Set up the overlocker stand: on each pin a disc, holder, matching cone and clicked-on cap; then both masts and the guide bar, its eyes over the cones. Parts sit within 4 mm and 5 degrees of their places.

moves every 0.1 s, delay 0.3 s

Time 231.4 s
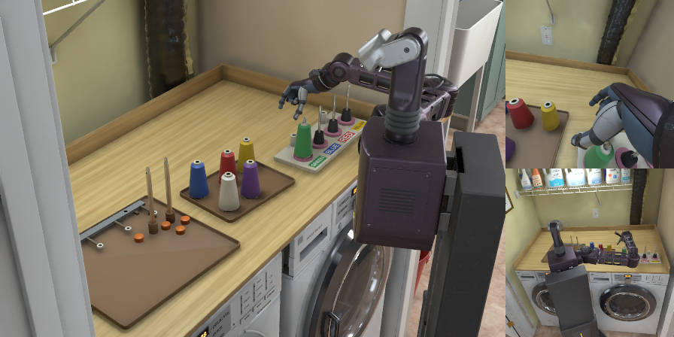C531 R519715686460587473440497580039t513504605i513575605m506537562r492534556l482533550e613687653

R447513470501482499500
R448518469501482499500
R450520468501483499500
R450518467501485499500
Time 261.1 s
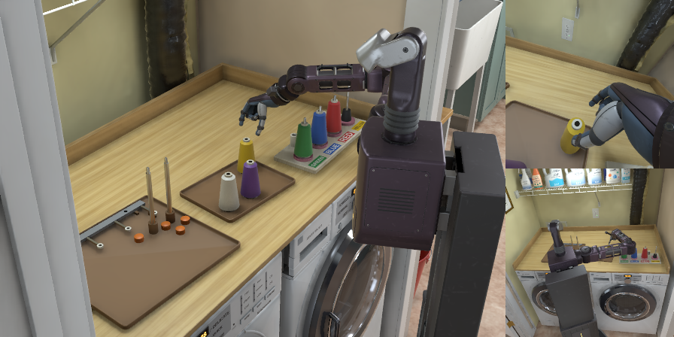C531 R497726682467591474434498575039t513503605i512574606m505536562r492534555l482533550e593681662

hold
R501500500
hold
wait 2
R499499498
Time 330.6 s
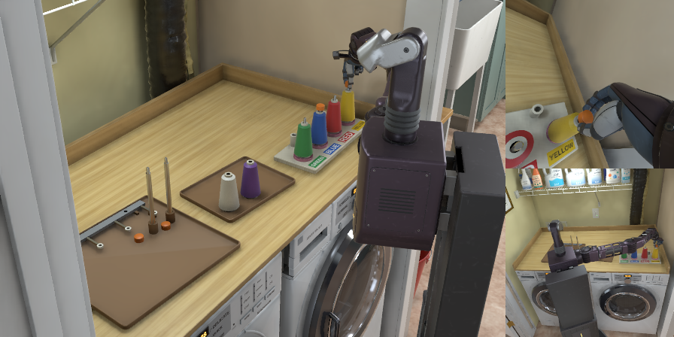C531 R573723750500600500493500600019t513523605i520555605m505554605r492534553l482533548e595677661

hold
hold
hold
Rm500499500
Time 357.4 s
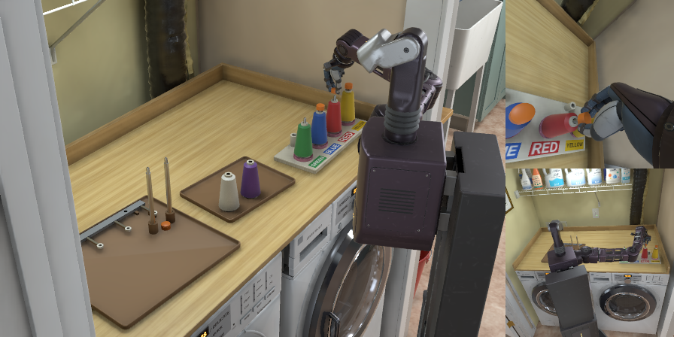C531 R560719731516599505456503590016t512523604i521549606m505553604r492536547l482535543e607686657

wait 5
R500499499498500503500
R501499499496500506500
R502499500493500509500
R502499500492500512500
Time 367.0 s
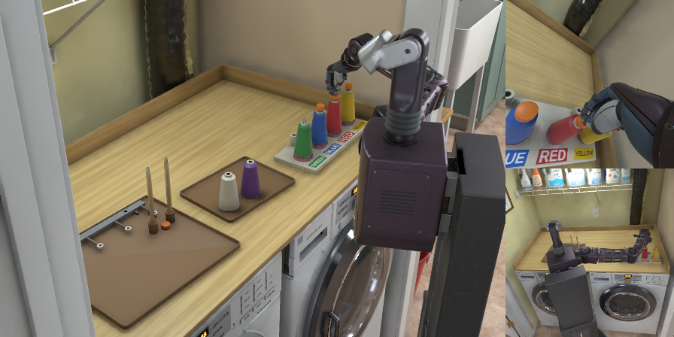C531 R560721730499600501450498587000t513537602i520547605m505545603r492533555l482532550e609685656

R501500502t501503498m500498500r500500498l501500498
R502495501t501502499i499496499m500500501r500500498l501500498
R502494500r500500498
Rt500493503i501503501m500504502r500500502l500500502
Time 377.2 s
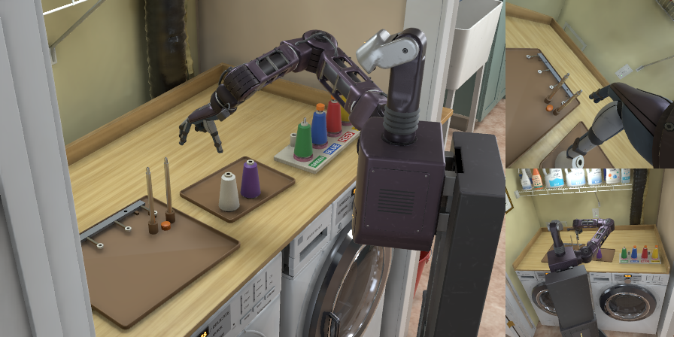C531 R467703612498600501409497541081t513490603i520589604m505590605r492534555l482533550e539659654

R493561487500507500500e470509475
R498562494500506500500e474523483
R500561497500505500500e479533491
R501554498500504501500e483536494
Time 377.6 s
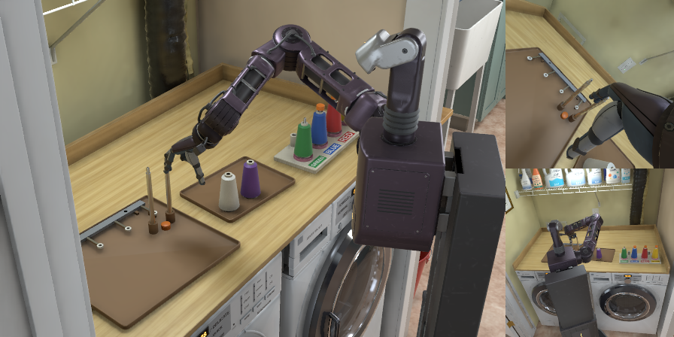C531 R459721600497600502415496553081t513490603i520589604m505590605r492534555l482533550e519651636

R501542498e489532498
R501527499500502501500
R502513499
hold
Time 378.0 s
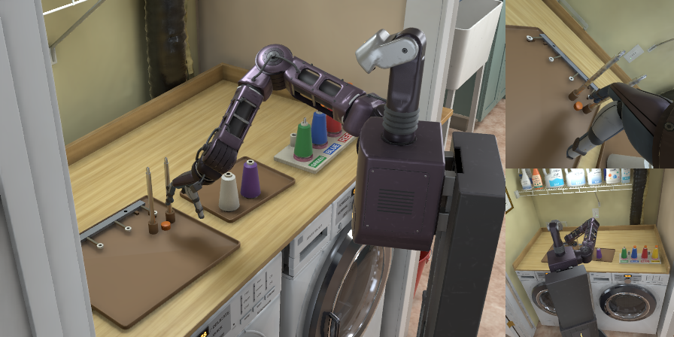C531 R458740599497600503418496558081t513490603i520589604m505590605r492534555l482533550e513661633

hold
hold
hold
hold
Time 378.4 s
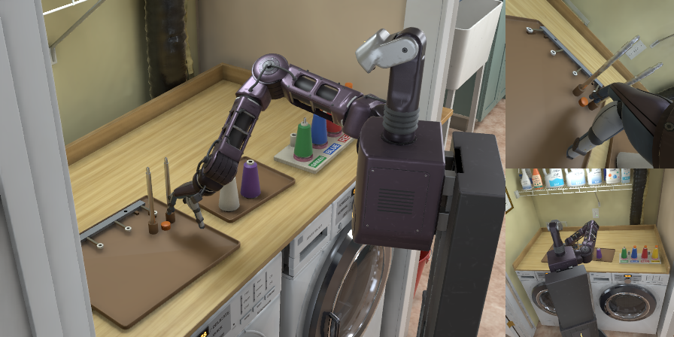C531 R459745599497600502419496559081t513490603i520589604m505590605r492534555l482533550e512666632

hold
R502499499
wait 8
R495503502
R488506506500502500500
R483509510501503500500
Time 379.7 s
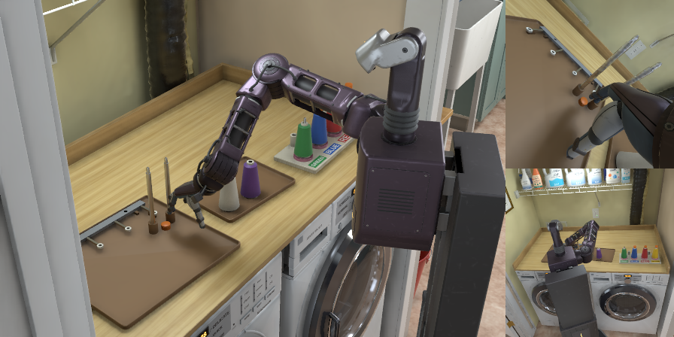C531 R459745599497600502419496559081t513490603i520589604m505590605r492534555l482533550e512666633

R483510510501503500500
R485512509
R489513507500501500500
R493513505
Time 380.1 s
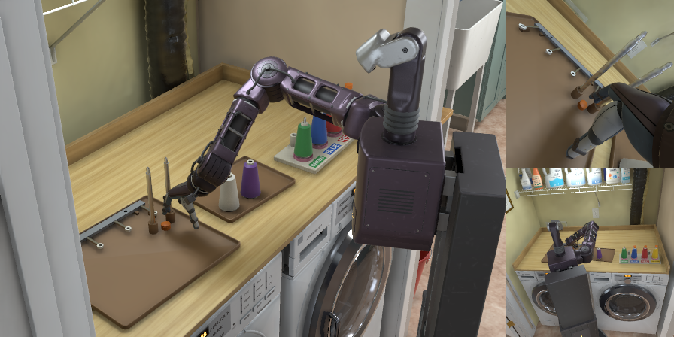C531 R453748603497600503421496561081t513490603i520589604m505590605r492534555l482533550e511669632

R496513502
R498511500
R500510500
R501509499e501510502
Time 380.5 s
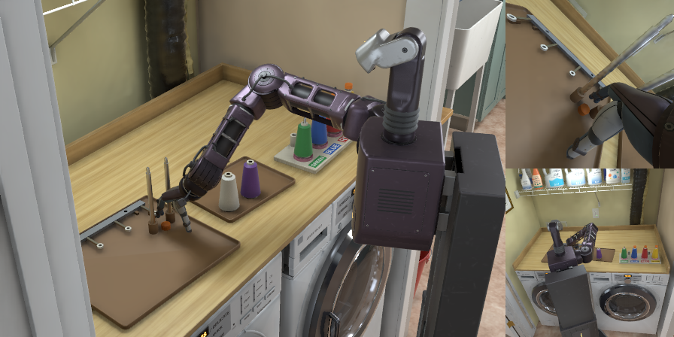C531 R450753605497600503421496562081t513490603i520589604m505590605r492534555l482533550e509673631

R501508499e501513503
R501505499
hold
hold
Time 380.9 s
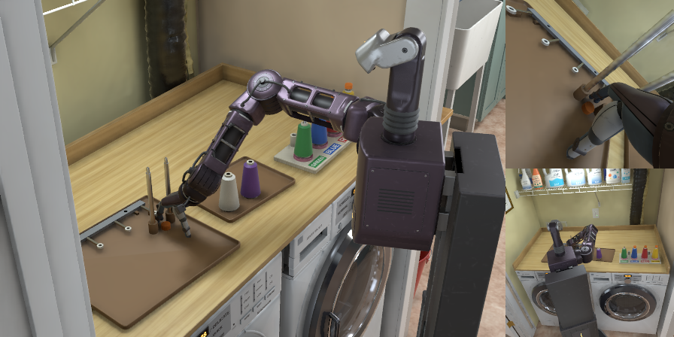C531 R450757605497600503421496562081t513490603i520589604m505590605r492534555l482533550e509677631

hold
Rt500509501i500495501m500494500
Rt500516501i500488501m500488500
Rt500515501i500487500m500488500
Rt500512500i500490499m500488500
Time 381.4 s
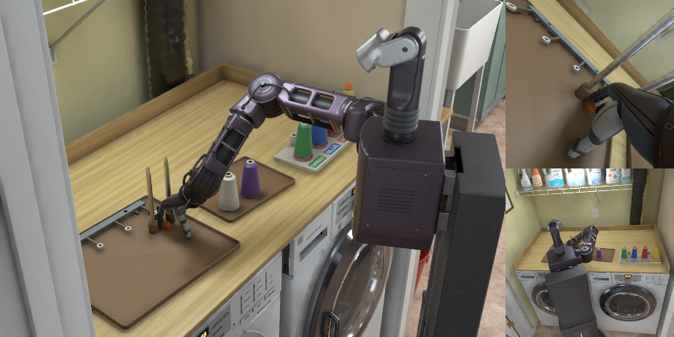C531 R450757605497600503421496562081t513491604i520587605m505588605r492534555l482533550e510678631

Rt500513500i500489500m500488500
Rt500513500i500487500m500488500
Rt500506500i500488500m500488500
Rt500503500i500495500m500495500
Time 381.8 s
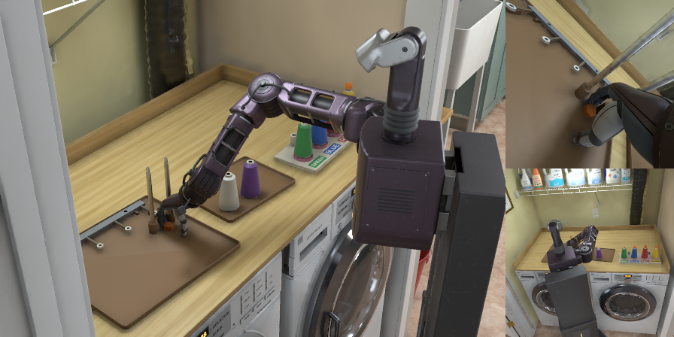C531 R450757605497600503421496562050t513509605i519572605m505572605r492534555l482533550e510678631

Rt500502500i500497500m500495500
Rt500503500m500499500
Rt500502500m500498500
Rt500505499i500497499m500497499
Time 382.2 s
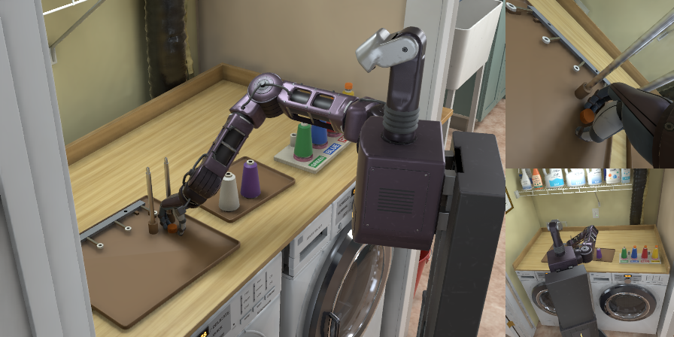C531 R450757605497600503421496562033t513517605i519561605m505562605r492534555l482533550e510678631

Rt499500500i501500500m500499500
Rt500499500
hold
Rt500499500
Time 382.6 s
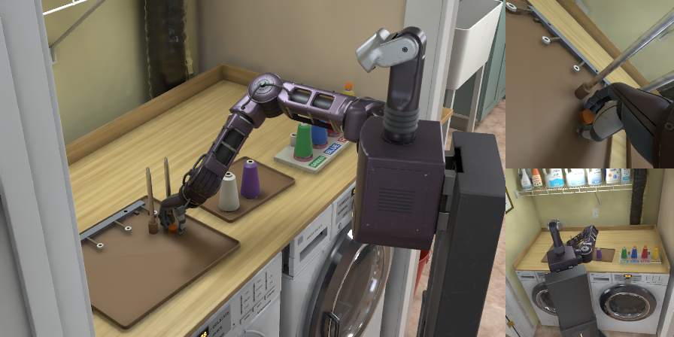C531 R450757605497600503421496562026t513520604i520559605m505559605r492534555l482533550e510678631

hold
hold
hold
hold
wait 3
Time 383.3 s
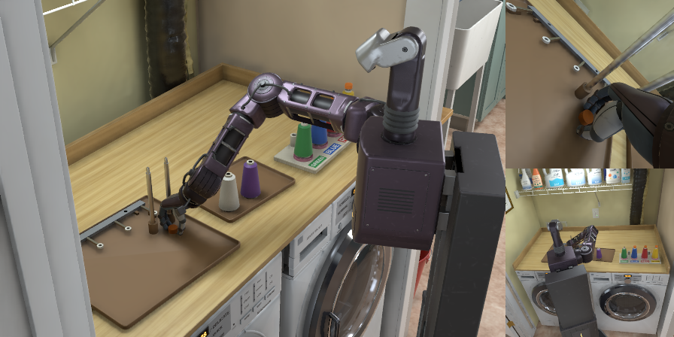C531 R450757605497600503421496562029t513519604i520560605m505560605r492534555l482533550e510678631

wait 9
Rt500505500i500495500m500495500
R500500499
Ri499495500m500495500
Rt500504500i499495500m500495500
Rt500499500i500495500m500499500
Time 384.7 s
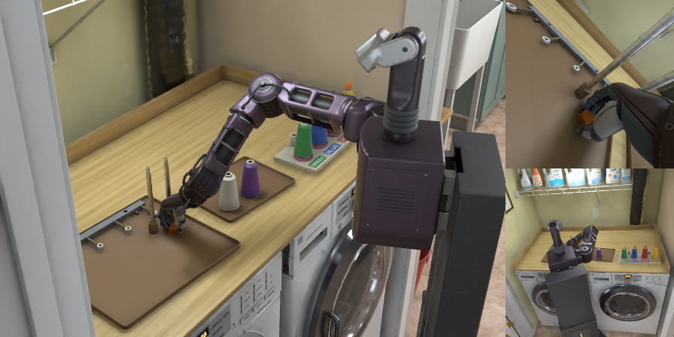C531 R450757605497600503421496562024t513521604i520558605m505558605r492534555l482533550e510678631

Rt500501500i500499500
Rt500507498i500498499m500497498l500500499
Rt501514496i499497498m500494497r500500497l500500498
Rt501511497m500495498
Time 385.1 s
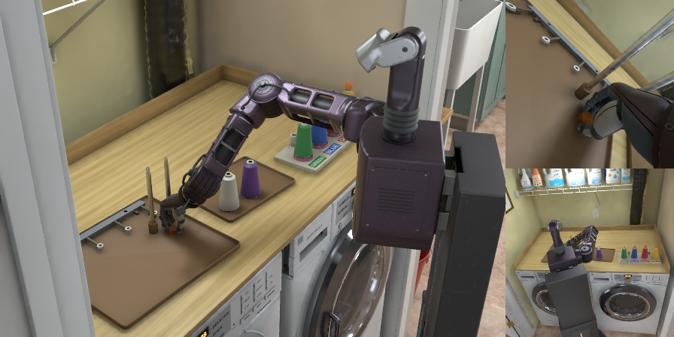C531 R449757605497600503421496562019t513522605i520553606m505555606r492534555l482533550e509678631

Rt501510498i499495499m500495499l500500498
Rr500500498l500500498
Rt501510497m500494498r500500498
Rt501511497r500500498l501500498
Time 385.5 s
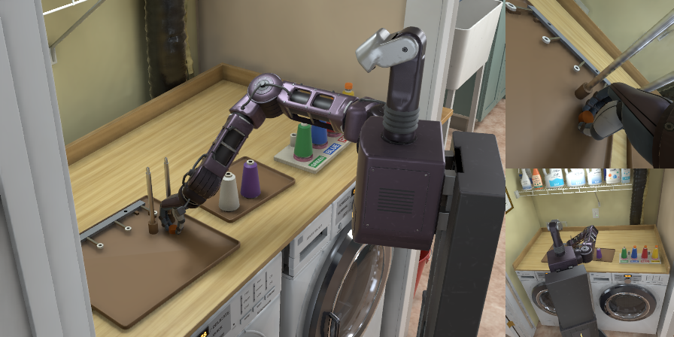C531 R450758605497600503421496562017t513524604i520553605m505554605r492534553l482533548e509678631

Rr500500498
Ri499495498r500500498l500500498
Rt501512497r500500498
R503497497m499494498l500500498
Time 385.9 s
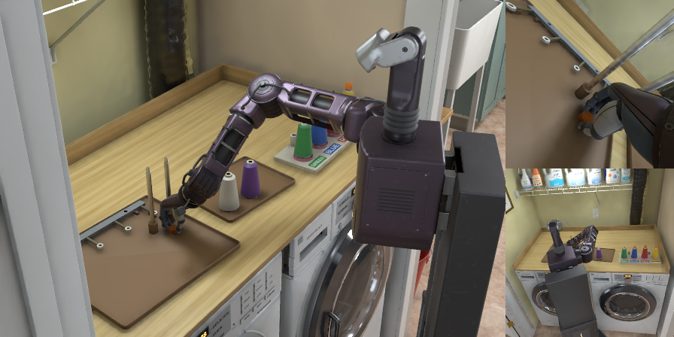C531 R450758605497600503421496562017t513524604i520553605m506554605r492534550l483533546e509678631

R506491495r500501499l500501499
R511483490l500501499
R517476486t501513496i499494498m500493497r499501499
R517467486500498500500r499501499l500501499
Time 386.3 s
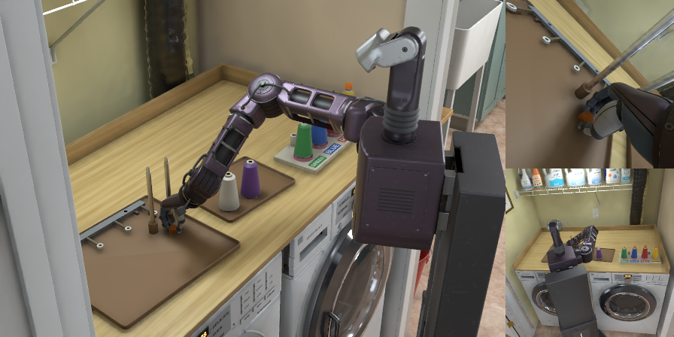C531 R450757605497600503421496562016t513524604i520553605m505554605r492534548l482534544e510677631

R511456491500495500500e511470510
R507447499500490500500t501514496r500501499e518464515
R510442507500486500500e528461522
R521448517500483500500e540470532
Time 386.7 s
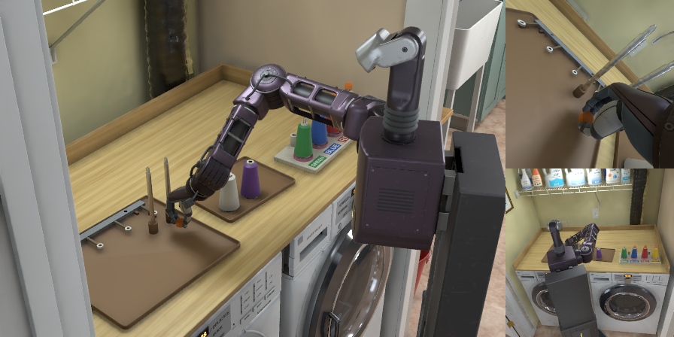C531 R455745601496600503420495560016t513525604i520553605m505554605r491535547l482535543e512670634

R533461528500482500500
R543477536500482500500
R548489540500483500500e572515547
R548496542500485500500e577529542
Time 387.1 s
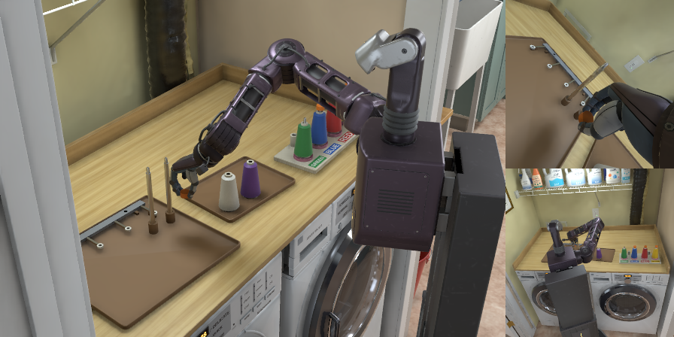C531 R462726606496600502410495542016t513525604i520553605m505554605r492536547l482535543e526659645

R546499545501487500500e581536534
R543501548
R539502551501502499500
R534503554500511499500
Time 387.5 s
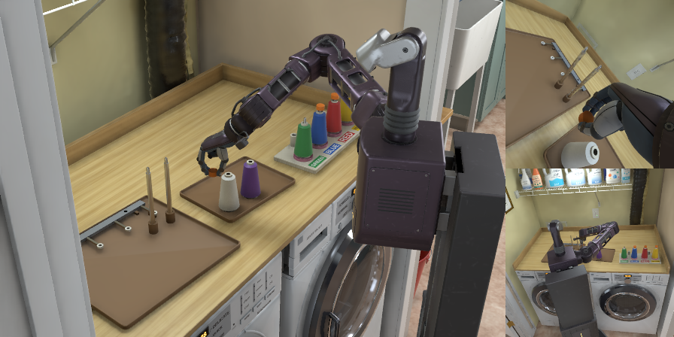C531 R477723620495600501403495525016t513525604i520553605m505554605r492536547l482535543e546663658

R529505557500518499500
R526505558500521500500
R527503557501522500500
R530500555501521500500
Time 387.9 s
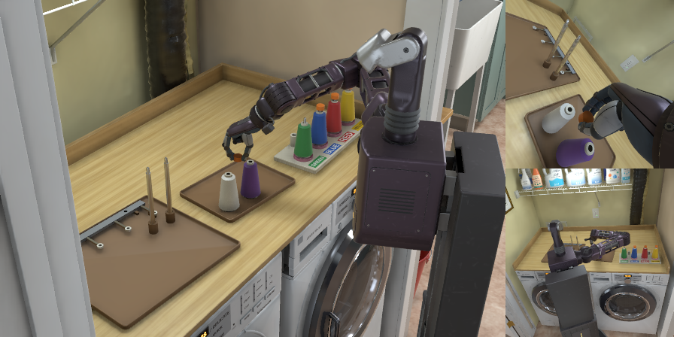C531 R492724643496600501405495532016t513525604i520553605m505554605r492536547l482535543e577677665

R534498553501519499500e537521491
R538495551500517499500
R541493547500515500500
R545490544500516500500e535508486
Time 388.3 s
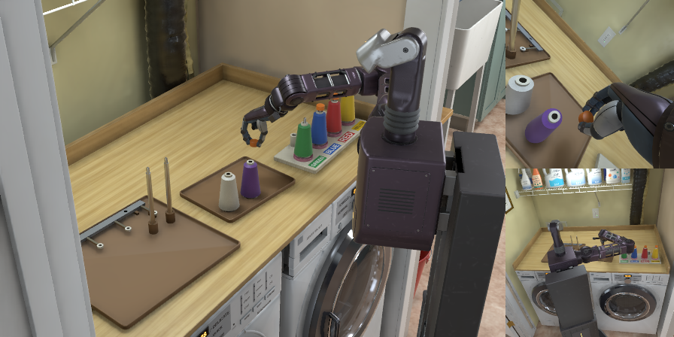C531 R503725664496600503417495556016t513525604i520553605m505554605r492536547l482535543e592684662

R548487540501517500500e534498486
R548485536501517499500e531488487
R546485532501515499500e529484487
R536489524500511500500e522484489
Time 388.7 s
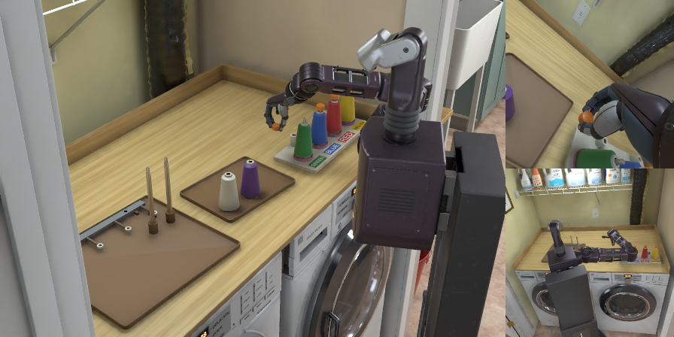C531 R520722682497600503430496572016t513525604i520553605m505554605r492536547l482535543e605689657

R525496516500508500500
R513501509501505500500
hold
R500501500
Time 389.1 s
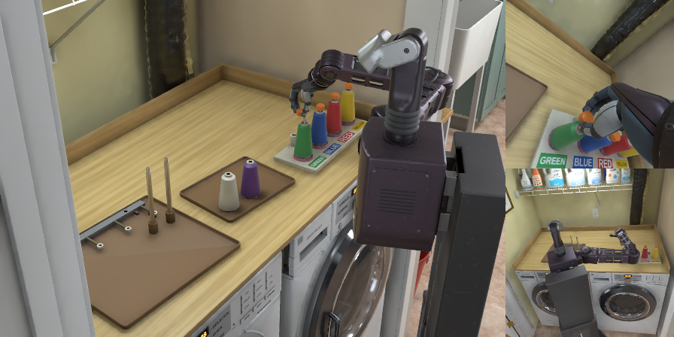C531 R535718692497600503443496582016t513525604i520553605m505554605r492536547l482535543e614684653

hold
hold
hold
hold
R498500499
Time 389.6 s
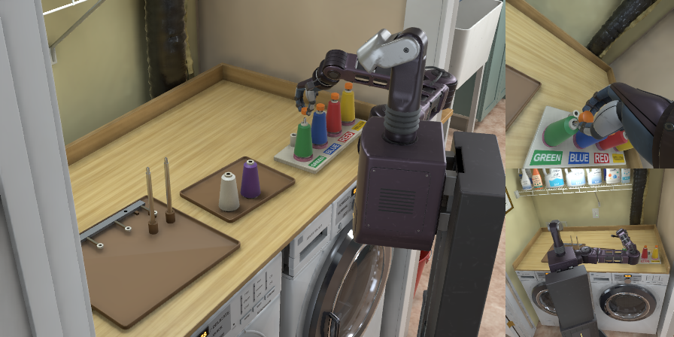C531 R536718693497600504445495583016t513525604i520553605m505554605r492536547l482535543e615684652

R497500499
hold
hold
hold
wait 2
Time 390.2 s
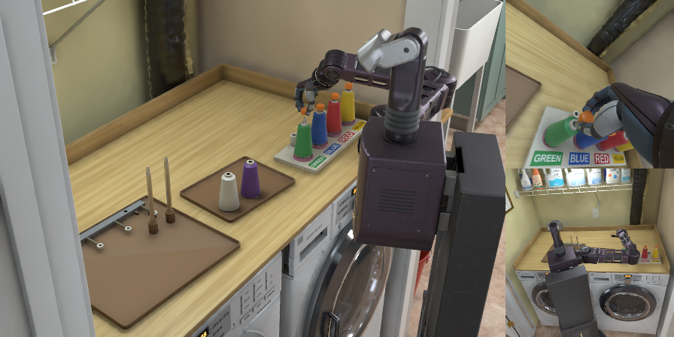C531 R536718693497600504444495583016t513525604i520553605m505554605r492536547l482535543e615684653

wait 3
R500500499497500500500
R500501499495500500500e499494501
R500501500492500500500e498491502
R499501500491500499500
R499501500492500500500
R499501500494500500500t500514496m500493498
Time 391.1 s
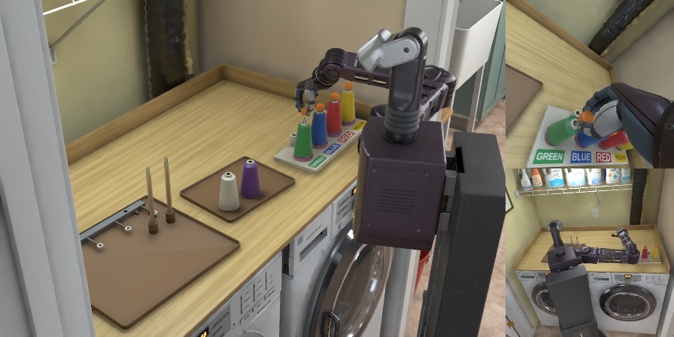C531 R536719693498600499444500583016t513525604i520553605m505554605r492536547l482535543e614682653

hold
hold
R499499498
hold
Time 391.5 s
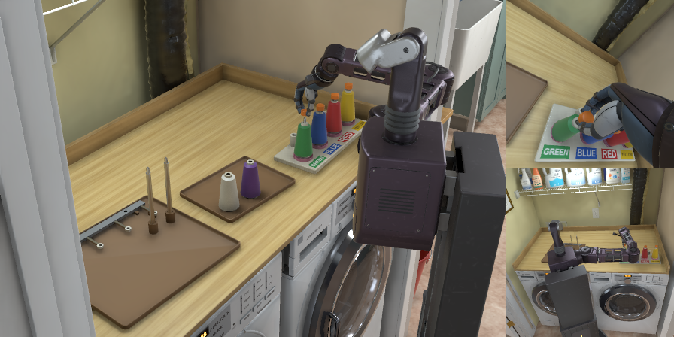C531 R536719693498599490444507583016t512525604i520553605m505554605r492536547l482535543e613681654

hold
hold
hold
hold
hold
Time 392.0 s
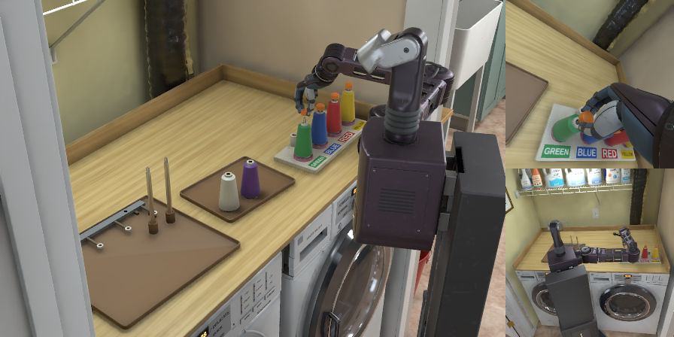C531 R536719693498599490444507583016t512525604i520553605m505554605r492536547l482535543e613681654

hold
R499500498502500499500
R499501498505500498500
R499501497508500497500
R499501497510500497500
R499501497509500498500
R499501497507500498500
R499501498504500499500t502514496i500495499m500492497
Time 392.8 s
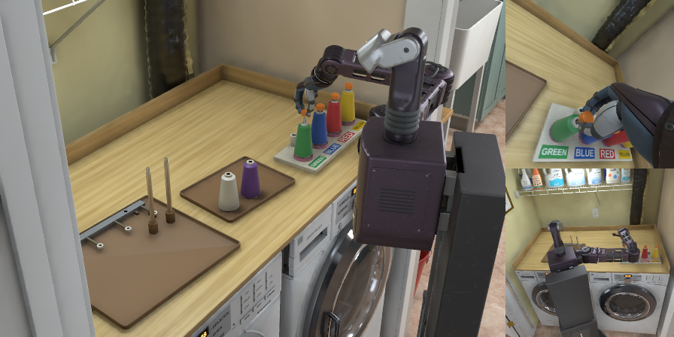C531 R536720693500600497445503583016t512525604i520553605m505554605r492536547l482535543e613681654

hold
hold
hold
hold
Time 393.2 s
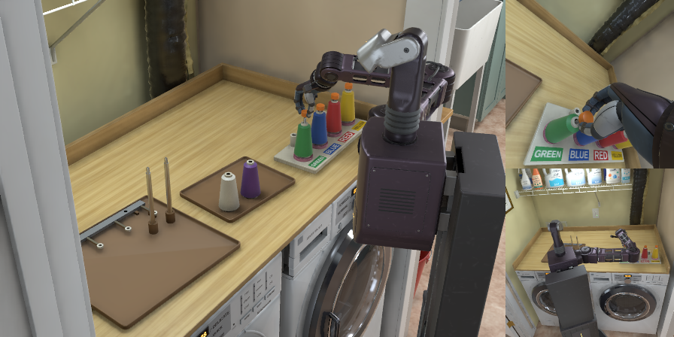C531 R536720693502600505445497583016t512525604i520553605m505554605r492536547l482535543e614680653

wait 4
R499501499
R499503500
R499505500
R499506499
R499507499
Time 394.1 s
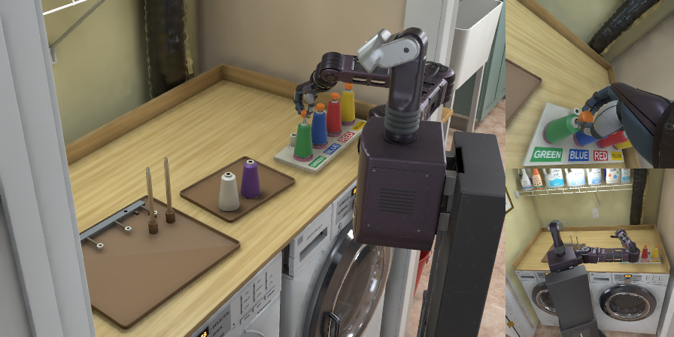C531 R536721693502600505445497583016t513525604i521553605m506554605r492536547l482535543e614680653

R499508498
hold
hold
R499500498t503513495i498494498
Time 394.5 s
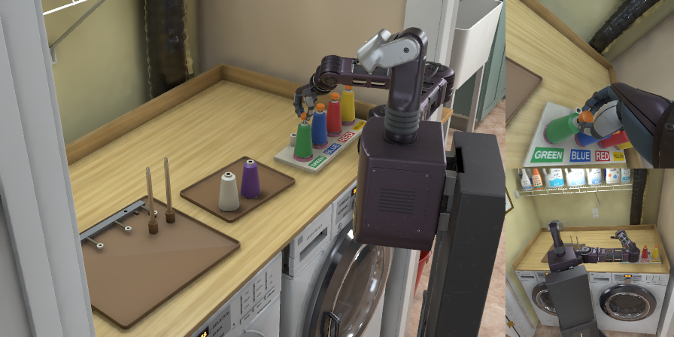C531 R536723693502600505445497583016t513525604i521553605m506554605r492536547l482535543e614680653

hold
hold
Rt501507498i500497499m500496498
Rt499500500i501500500m501500500
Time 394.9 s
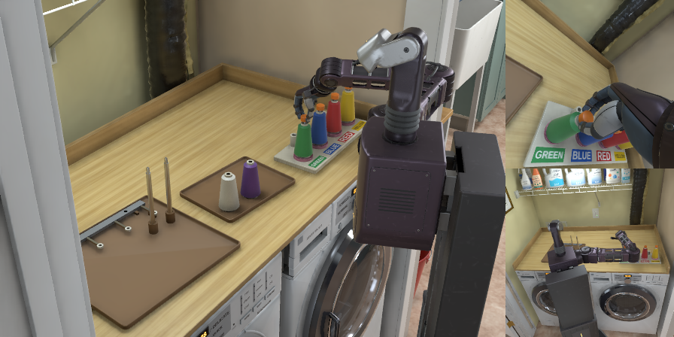C531 R536724693502600505445497583016t513525604i520553605m506554605r492536547l482535543e614680653

Rt499498501i501502500m500502500
Rt500496500i500504500m500504500
Rt500493500i500507500m499506500r500500501l500500501
Rt500494500i499506500m499505499r500498505l501497503
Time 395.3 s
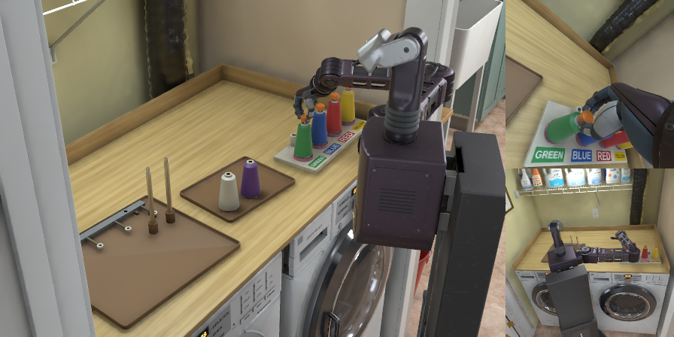C531 R536724693502600505445497583018t513524604i521554605m506556606r492536547l482535543e614680653

Rm500503500r500499504l500499504
Rm500500499l501498503
R500497500m500499500r500500502l500500504
R500493500498500501500
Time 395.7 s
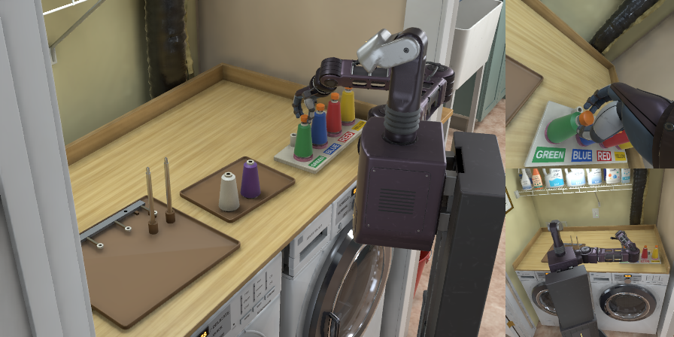C531 R536724693502600505445497583031t512518604i520561605m505562605r492534550l482533545e614680653

R500489500497500501500r500500502
R499488500496500501500r500500502l500500501
R499491500497500501500
R499495500r500500502l501500501
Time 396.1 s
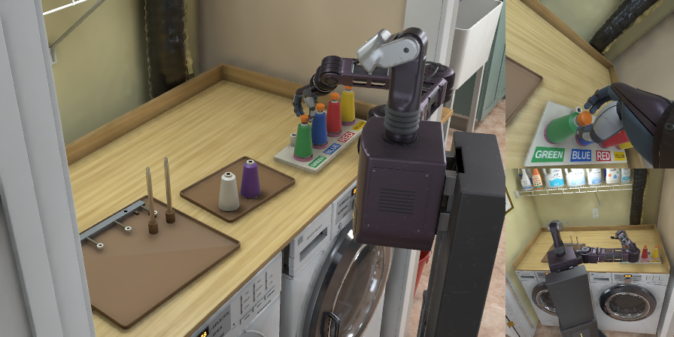C531 R536722693501600503445498583032t512517604i520561605m505561605r492534553l482533549e614680653

hold
hold
hold
Rt500511500i500488500m500488500
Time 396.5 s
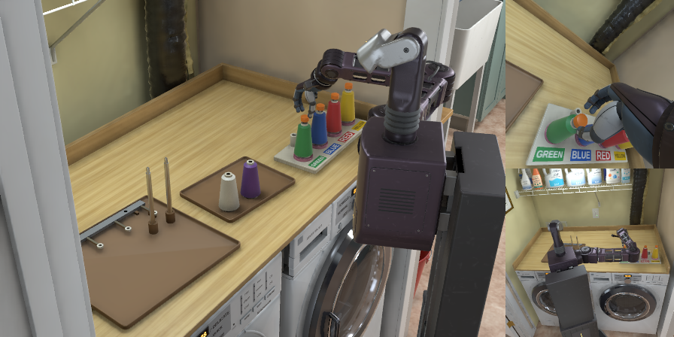C531 R536720693500600500445500583032t512517604i520561605m505561605r492534555l482533550e614680653

hold
Rt500511500i500488500m500489500
Rt500503500
Rt500503500
Rt501502499i500497499m500498499
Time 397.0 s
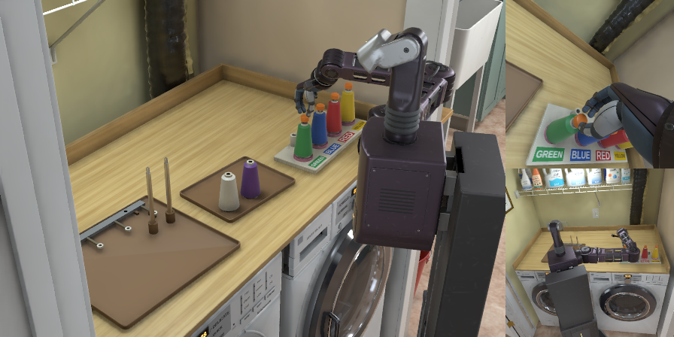C531 R536720693500600500445500583010t512527604i520550606m505550605r492534555l482533550e614680653

Rt501512496i499494497m500494497r500500499l500500498
Rt500503499i500499499m500498499r500499500l500500499
R499501499t501509497i499497498m500496498r500500499l500500499
R500505499t502513495i499494498m499494497r500500498l500500498
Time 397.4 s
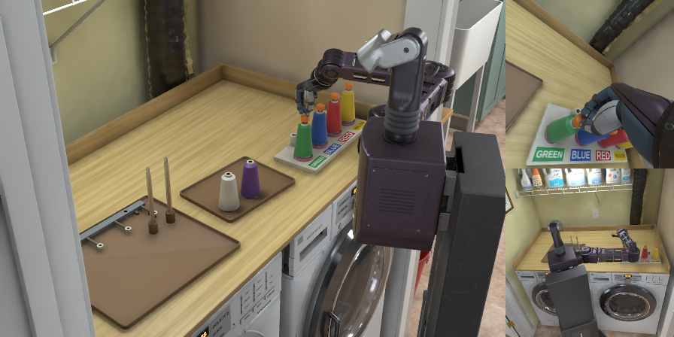C531 R536720693500600500445500583001t513532603i520545604m505546604r492534555l482533550e614680653

R500508499t502515494i498493498
R500510499t501505498i499497499m500498499r500500498l501500498
R500512499t500493503i501505502m501506503r500500502l500500501
R500515499i501506502r500500502l500499502
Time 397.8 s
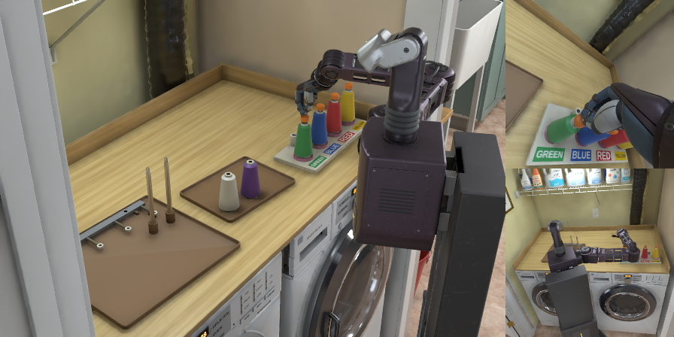C531 R536721694500600501445499583000t513538602i519543604m504542603r492534553l482533548e614680653

R500515500t500493503i502507503
R500516500t499491503i502508503r500500501
R500513500t499489503i502508503m500505503r500500501l500500501
R500509500t499488503i502509503m500506503
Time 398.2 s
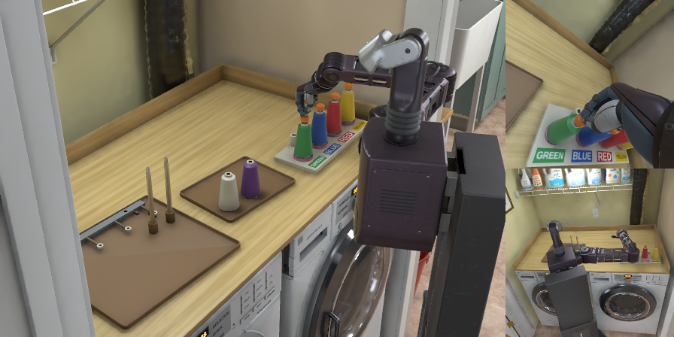C531 R536721693499600502445498583000t513538602i519544604m505544603r492534554l482532549e614680653

R499504500t499487503i502510503
R499497500t499486503m501507503
R499495500t500498500i502510503m501507503
R499495500t501504500
